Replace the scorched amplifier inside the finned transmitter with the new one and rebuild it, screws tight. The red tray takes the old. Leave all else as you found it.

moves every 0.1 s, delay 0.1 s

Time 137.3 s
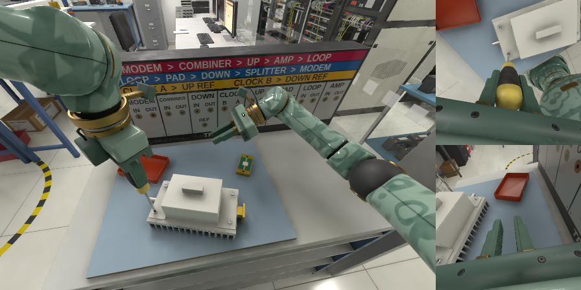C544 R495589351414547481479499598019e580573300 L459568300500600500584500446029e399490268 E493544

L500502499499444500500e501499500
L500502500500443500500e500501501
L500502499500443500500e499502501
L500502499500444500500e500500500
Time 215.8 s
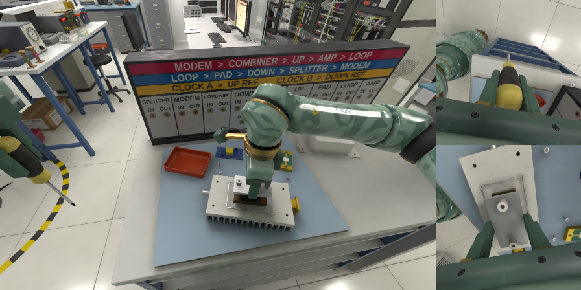C544 R520593311501600500514500599049e591548305 L417557298500600500484500599029e374499240 E493544

hold
R501498501
R502494510
R503491521
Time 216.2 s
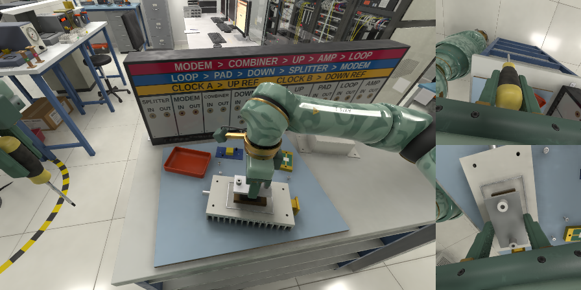C544 R521593311501600500514500599049e591548305 L417557298500600500484500599029e374499240 E493544

R504496528
R504503533500501501500
R504511533
R504517531
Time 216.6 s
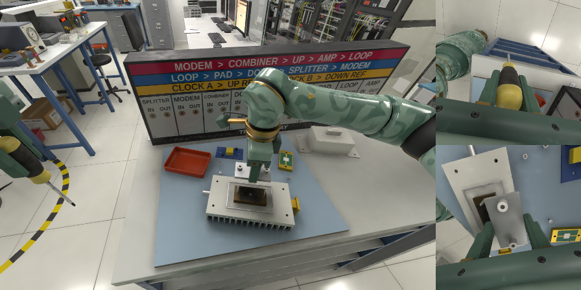C544 R522591322500600499514501599049e591546305 L417557298500600500484500599029e374499240 E493544

R504521529
R504524527
R503528523
R502531519
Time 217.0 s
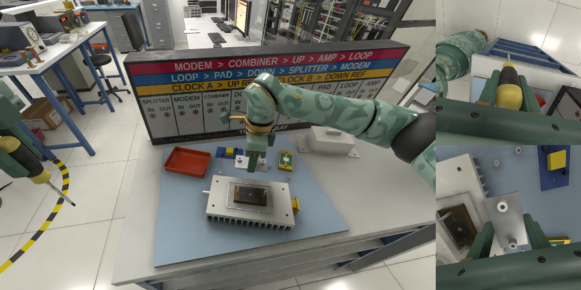C544 R524600335500600499514501599049e589549305 L417557298500600500484500599029e374499240 E493544

R501531513
R501528508
R501520503
R500512500501500501500
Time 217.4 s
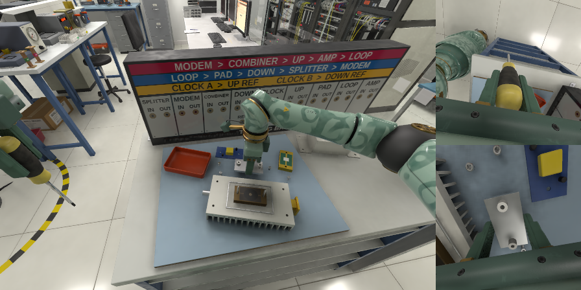C544 R525613342500600499514501599049e586556305 L417557298500600500484500599029e374499240 E493544

hold
R500501499
hold
hold
R500501499500500500512
